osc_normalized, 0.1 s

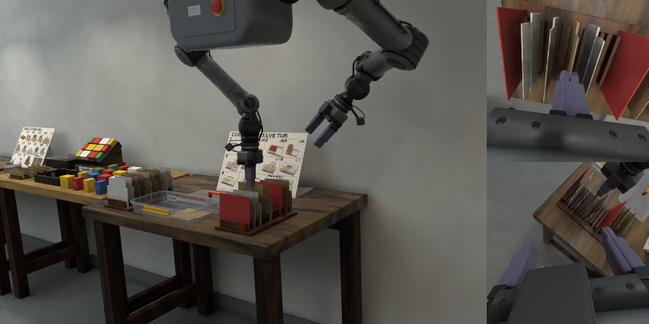R 389 71 1141, -39 56 -74, 53 79 32, 94. L 338 340 956, -6 -1 -100, 99 15 -6, 0. Base. Camera -917 -1040 1398, 65 73 -19, 74 -67 -6

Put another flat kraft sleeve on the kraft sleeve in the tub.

[0.000, 0.000, 0.000, 0.000, 0.000, 0.000, -1.00, -0.003, 0.054, 0.172, 0.007, -0.015, -0.055, 0.99, 0.000, 0.000, 0.000]
